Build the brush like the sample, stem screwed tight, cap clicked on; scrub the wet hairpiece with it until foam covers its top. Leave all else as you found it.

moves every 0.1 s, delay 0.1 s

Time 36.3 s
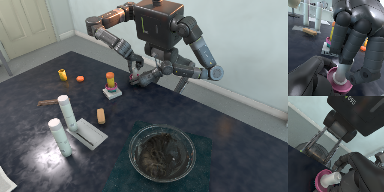C541 R488667510501600500559500581039t515520624i524573625m507573625r490540566l479539559e428614547 L488685510438561549564503577051t515488625i524421625m506425625r490457556l478458551e610672510

hold
hold
hold
Lt502488499
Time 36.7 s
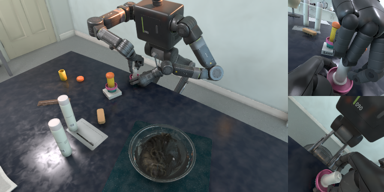C541 R487667510500600499551500586039t515520624i524573625m507573625r490540566l479539559e430614546 L487685510438561549564503577051t514488624i524421625m506424625r490457556l478458551e610672510

Rt500501500i500499500
Rt500507500i500493500m500494500
R500499501500502500500t500512500i500488500m500489500
R500499501500507500500t500512500i500488500m500489500
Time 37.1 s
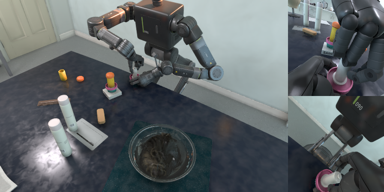C541 R487667510500600499551500586031t515524624i524569626m507570625r490540566l479539559e430614546 L488685510438561549564503577051t515488624i524421625m506424625r490457556l478458551e610672510

R500499501500515500500t500509500i500494500
R499499502500528500500t501502499i499499499m499499499e481500516
R499500502500543500500t502510497i499496498m499496498r500500498l500501499
R499500501500553500500t503517494i498493497m499492496r500500497l501500497e466497533
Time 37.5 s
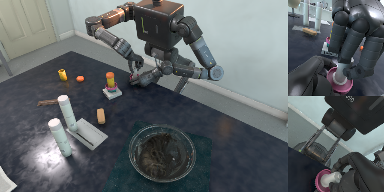C541 R487667510500600500572500569022t514527625i524563626m506566626r490540566l479539559e426614549 L488685510438561549564503577051t515488624i524421625m506424625r490457556l478458551e610672510

R500500501500556500500t504519494i499491497m500491496l501500497
R500499501499557500500t503519494i499490497m500490496r500500497l501501497e469486536
R500499501499556500500r500500497l501501497
R500499501499551499500r500500497e482469528
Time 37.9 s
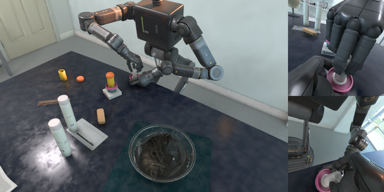C541 R487667510499600500600501501020t514529624i525562625m507566625r490540562l479540556e414612562 L488685510438561549564503577050t515488624i524421625m506424625r490457556l478458551e610672510

R500499501499543499500r500500497l500500498e492462518
R500499501500538500500t503517495m499490497r500500497l500500498
R500500501500536500500t503512497i498494499m499492498l500500498e501472506
R500499501500535500500r500501498l500501498e499493504
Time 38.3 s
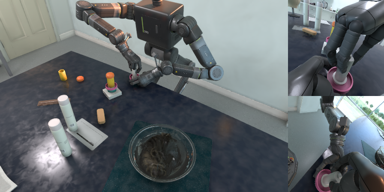C541 R487667510499600500584501445020t514529624i525562625m507565625r490540559l479540553e410598570 L488685510438561549564503577050t515488624i524420625m506424625r490457556l478458551e610672510

R500500501500534499500i498493498e495519503
R500500500500537500500t502514496r499501499e495531498
R499500500500543500500r499501499l500501499
R500500500499548500500t502516496i499492498m500492497
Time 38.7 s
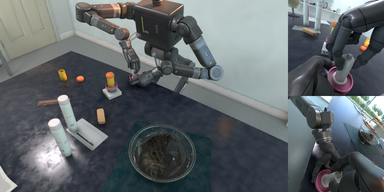C541 R487667511499600501549501413020t515529624i524562626m506565625r490541557l479541551e409601571 L487685510438561549564503577050t515488624i524420625m506424625r490457556l478458551e610672510

R500499499499552500500t502518494i498491497m500491496r500501499
R500500500500555500500t502519494r500501499e529509461
R500500500500557501500
R500500500500557501500e542508456
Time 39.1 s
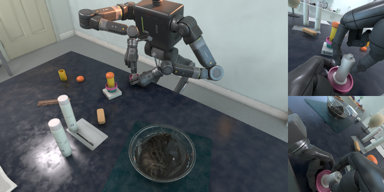C541 R487667510501600501481501402020t514529624i524562625m507565625r490542556l478542551e415607561 L488685510438561549564503577050t515488624i524420625m506424625r490457556l478458551e610672510

R500500501501557501500e545496459
R499500501501557501500e545491465
R499500501501557501500
R500500501500555501500e533502479
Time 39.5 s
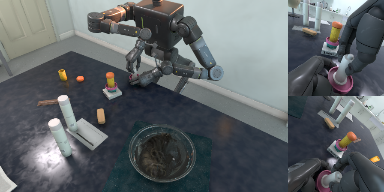C541 R487667510501600500418501443020t514529624i523562625m507565625r490543556l478542551e431607545 L488685510438561549564503577050t514488624i524421625m506424625r490457556l478458551e610672510

R500501502500547501500e526493485 Lt503489499m500506498
R499500502500535501500t503514496i499493498m499493497e520486490
R499500502500520500500t501505499i500498499m500497499
R500500501500505500500t500499500i500501500m500501500
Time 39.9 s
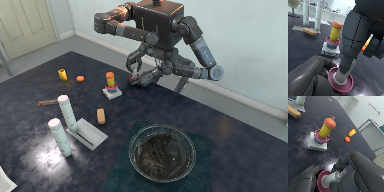C541 R487667510500600500400500497020t514529624i524562625m506565625r490543556l478542551e442606539 L488685510438561549564503577050t515488624i524421625m507425625r490457556l478458551e610672510

R500500501500492500500t500499500i500501500
R500500501500482500500t500498500i499502500m500502500
R499499501501467500500t500498500i500502500m500502500e485496508
R500499501500453499500t500494500i500507500m500506500r500499501l500499501e476501514
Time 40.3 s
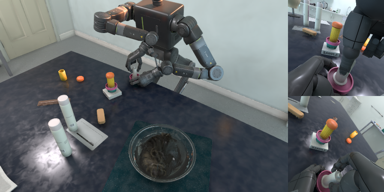C541 R487668510500600500401500484025t514526624i524565625m506567625r490543556l478542551e441604539 L488685510438561549564503577050t515489624i524421625m507425624r490457556l478458551e610672510

R500499501500446499500t500493500i500510500m500506500r500497503l501497503e466507521
R500499501500444500500t501496500i500507500r500498506l500499504
R499499501500444500500l500499503
R499498501499444500500r500500503l500500506
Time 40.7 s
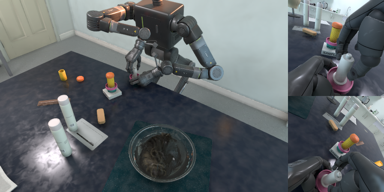C541 R488668510500600501437501422038t514520624i524573626m506573625r490540560l478540554e430605546 L487685510438561549564503577050t516488624i524421625m507425624r490457556l478458551e610672510

R500498501499444499500r500500502e461492541
R500498501500444500500r500500502
R499499501500445500500r500500502
R499499501500447499500r500500502e480488532
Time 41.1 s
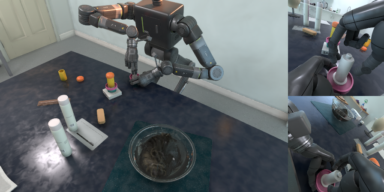C541 R488667510499600501508501400038t515521624i524573626m506574625r490540563l478539559e415602561 L488685510438561549564503577050t516488624i524421625m507425624r490457556l478458551e610672510

R499499501500454499500r500500502 Lt500488499m500504499
R500497500500461499500
R500498500500465499500
R499498499500466499500
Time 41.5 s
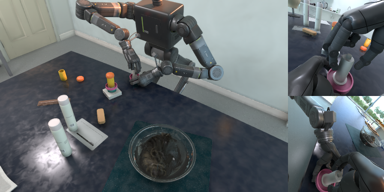C541 R488667511499600501563502423038t515521624i524573626m506574625r490540566l478539559e410597570 L488685510438561549564503577050t516488624i524421625m507425624r490457556l478458551e610672510

R499499499500466499500e496522499
R500499500500465499500
R500499501500462500500
R500498501499455500500
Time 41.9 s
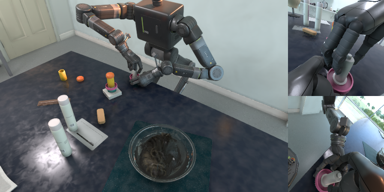C541 R487667510500600501591501459038t515521624i524573626m506574625r490540566l478539559e409602570 L488685510438561549564503577050t516488624i524421625m507425624r490457556l478458551e610672510

R500499501500449500500e517525474
R500499501500445500500
R501498501500444500500e531510463
R501499501500444500500
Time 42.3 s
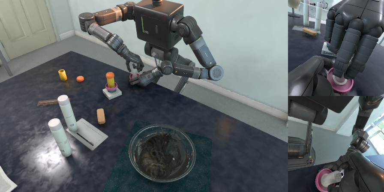C541 R487667510499600500596500526038t515521624i524573626m506574625r490540566l478539559e415612561 L488685510438561549564503577050t516488624i524421625m507425624r490457556l478458551e610672510

R500499501500446500500e536500466
R500499501500454500500
R499499501499467501500
R499500501499482501500
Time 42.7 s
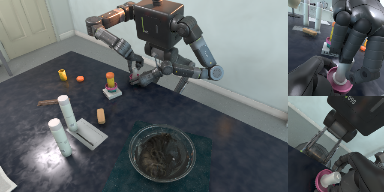C541 R488667510501600500559500581038t515521624i524573626m506574625r490540566l478539559e427614548 L488685510438561549564503577050t516488624i524421625m507425624r490457556l478458551e610672510

hold
hold
R500499501
R501499501500500500500
hold
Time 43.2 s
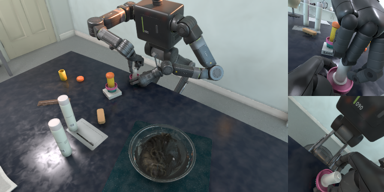C541 R487667510500600500551501586038t515521624i524573626m506574625r490540566l478539559e430614546 L488685510438561549564503577050t516488624i524421625m507425624r490457556l478458551e610672510

Rt500504500i500496500m500496500
R499499502500501500500t500509500i500490500m500491500
R499499502500504500500t500511500i500487500m500488500
R500499501500511500500t500510500i500492500m500489500 Lt499488499
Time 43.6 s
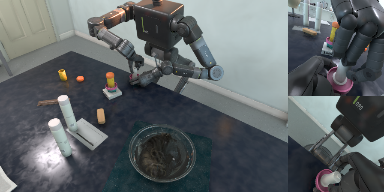C541 R487667510500600500551500586030t515524624i524569626m506570625r490540566l478539559e430614546 L488685510438561549564503577050t516488624i524421625m507425624r490457556l478458551e610672510

R500499501500521500500t501502499i500500499m500500499e486499511
R499500501500536500500t502510496i499499498m499498497r500501498l501500498
R499499501499549500500t503517494i498495497m499494495r500500497e467497530
R500499501499556500500i499493498r500500497l501500497 Lt502489499
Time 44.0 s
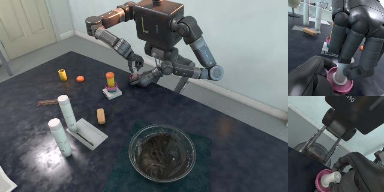C541 R487667510499600500572500570023t514528624i524565625m506566625r490540565l479539559e425614550 L488685510438561549564503577050t514488624i524421625m507424625r490457556l478458551e610672510

R500498502499557500500t502515496i499491498m500490497r500500497e466489537
R500499501500557499500r500500497l500500498
R500499501499554499500r500500497l500500498e478476531
R500498501499547499500r500500497l500501498e487464523
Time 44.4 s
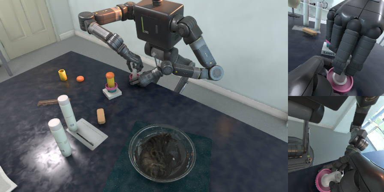C541 R487667510499600500600501501020t515529624i524564625m506566625r490540561l479540556e412611563 L488685510438561549564503577050t515488624i524421625m507424625r490457556l478458551e610672510

R500498501499540500500
R500499501500537500500r500501497l500501498
R500499501500535500500e501481505
R500500502500535499500e497506504
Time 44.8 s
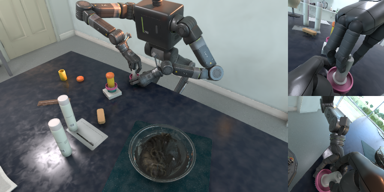C541 R487667510499600500584501446020t515529624i524564625m507565625r490540558l479541553e410597570 L488685510438561549564503577050t516488624i524421625m507424625r490457556l478458551e610672510

R500500501500536499500r500501499l500501498e495529501
R499500500500539500500e499531494
R499499499500545500500
R500499500499550500500r499502499
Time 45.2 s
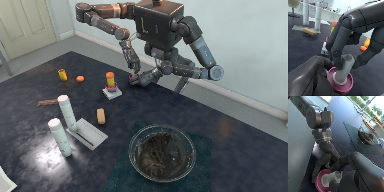C541 R487667511500600501549501413020t515529624i524564625m507565625r490542556l478542551e408603570 L487685510438561549564503577050t515488624i524421625m507424625r490457556l478458551e610672510

R501499500499554500500e525509464
R501499500500555501500
R500500500500556501500
R500500500500557501500e543503458
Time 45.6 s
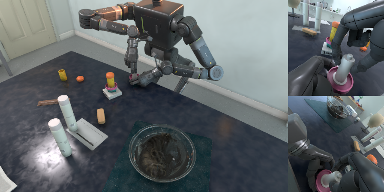C541 R487667510500600501481501402020t515529624i524563625m507565625r490543556l478542551e417608558 L488685510438561549564503577050t515488624i524421625m507424625r490457556l478458551e610672510

R499500501500558500500e545490463
R499500501501557501500e542492469
R499500501501557501500e537501475
R500500501501551501500e531499481
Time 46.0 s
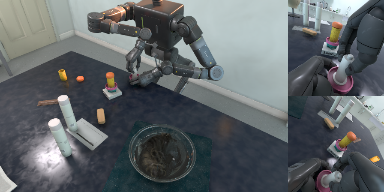C541 R487667510501600500418501443020t514529624i524563625m507565625r490543556l478542551e433607544 L488685510438561549564503577050t515488624i524421625m507424625r490457556l478458551e610672510

R500500501500542501500e524491487
R499499501500527501500t502508498i499497499m500496498e515489493
Rt500499500i500499500m500499500
R499499501500499500500i500501500m500501500 Lt503489499
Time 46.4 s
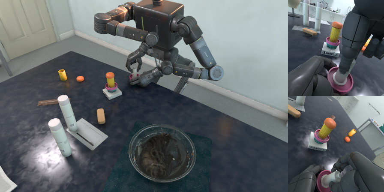C541 R487667510500600500400500497021t514529624i524564625m507566625r490543556l478542551e442605538 L488685510438561549564503577050t514488624i524421625m507424625r490457556l478458551e610672510

R500499501499488499500t500499500i500502500m500502500
R500500501500474499500t500499500i500502500m500502500
R500500501500459500500t500497500i500503500m500503500e480498511
R499499501500449500500t500493500i500507500m500505500r500498504l500499503e470508517
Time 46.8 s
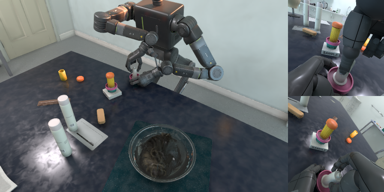C541 R488668510501600500401501483025t515527624i524566625m507568625r490543556l478542551e441604539 L488685510438561549564503577050t516488624i524421625m507425624r490457556l478458551e610672510

R499498501500445500500m500505500
R499499501500444500500r500498507l501498506
R500498501499443500500r500500504l501499503
R500499502500444500500r500500504
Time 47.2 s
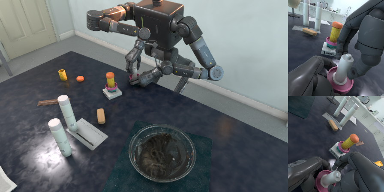C541 R487667510500600501437501422037t514521624i524573625m507573625r490541560l478540554e428604548 L488685510438561549564503577050t516488624i524421625m507425624r490457556l478458551e610672510

R500498501500444499500l500500502e463494542
R500499501500445499500r500500502
R500499501500447499500r500500502e476489535
R499499501500451499500l500500502
